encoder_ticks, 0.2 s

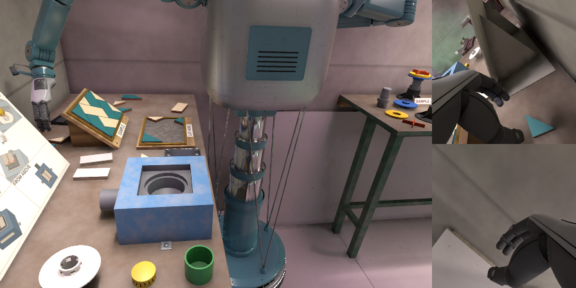R joints 42 82 -61 138 -143 63 -113, 369 -310 212, 0 0 -100, 100 -1 0, 32, tips 15 23 124, 24 70 125, 7 70 126. L joints 36 100 -113 69 -60 58 -32, -60 694 98, 0 -1 -100, 97 25 0, 53, tips 15 -13 125, 24 -81 125, 7 -81 125. Torso joints 440. Base. Camera -956 294 490, 87 -14 -47, -14 -99 5
2531,2986,1359,3623,417,2764,765,32,15,23,124,24,70,125,7,70,126,2460,3189,766,2837,1366,2712,1679,53,15,-13,125,24,-81,125,7,-81,125,440,0,0,2048

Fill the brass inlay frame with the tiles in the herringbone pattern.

2531,2986,1359,3623,417,2764,765,31,15,23,124,24,70,125,7,70,126,2447,3122,723,2780,1424,2674,1661,53,15,-13,125,24,-81,125,7,-81,125,440,0,0,2048
